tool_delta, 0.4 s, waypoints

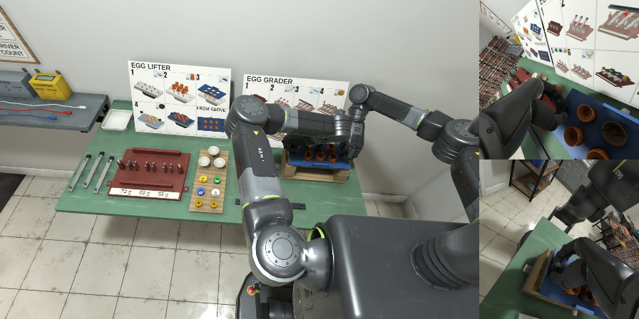R 442 717 555, -2 100 1, -13 0 -99, 19, tips 15 30 124, 23 62 125, 5 64 125, -10 43 56, -22 42 51. L 241 716 568, 1 100 1, 84 0 -54, 19, tips 15 -29 124, 24 -62 125, 6 -63 124, -11 -43 56, -22 -41 51. Base. Camera 842, 4 81 58, 100 -4 0

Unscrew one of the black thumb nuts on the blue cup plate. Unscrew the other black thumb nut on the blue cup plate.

R498500500499502433486t497517495i500494498m500491497r500500500l500500500 L499501500501499434485t503477493i498510497m500511496r500500500l501501500 B500500500
